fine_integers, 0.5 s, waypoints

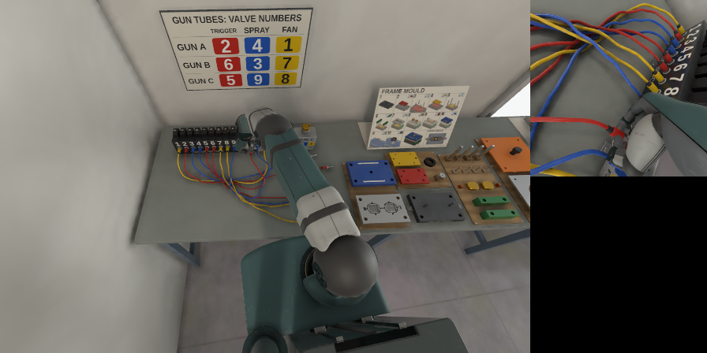R 694 109 41, 4 -54 -84, 32 80 -50, 1, tips 16 35 105, 18 57 109, 7 45 63. Base. Head -10 59. Camera 7 162 948, 51 -9 -86, -17 -98 0
69371,10904,4107,4527,28539,-8345,101,1552,3500,10532,1830,5697,10890,653,4506,6283,0,0,0,-1739,10304

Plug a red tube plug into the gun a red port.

69591,10892,4189,2288,27886,-8310,0,1884,4848,9834,2146,4182,9881,655,4426,6335,-7,0,-2,-1741,10304
